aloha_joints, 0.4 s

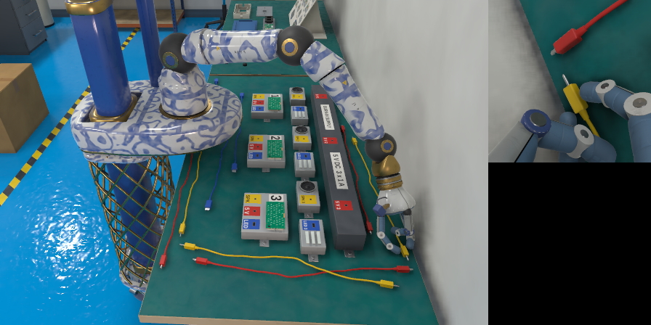R joints 16 73 -16 63 -38 20 -100, 656 -389 19, 27 -57 -78, -34 70 -63, 31, tips 0 29 102, 19 9 147, -19 9 146. Torso joints 590. Base. Camera 311 -1061 780, -6 79 -61, 100 6 -2
[0.287, 1.279, -0.282, 1.106, -0.659, 0.354, -1.744, 0.22, 0.000, 0.029, 0.102, 0.019, 0.009, 0.147, -0.019, 0.009, 0.146, 0.590, 0.000, 0.000, 0.000]

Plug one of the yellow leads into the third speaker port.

[0.289, 1.289, -0.281, 1.097, -0.658, 0.355, -1.745, 0.04, 0.000, 0.028, 0.102, 0.005, 0.007, 0.145, -0.003, 0.007, 0.145, 0.590, 0.000, 0.000, 0.000]
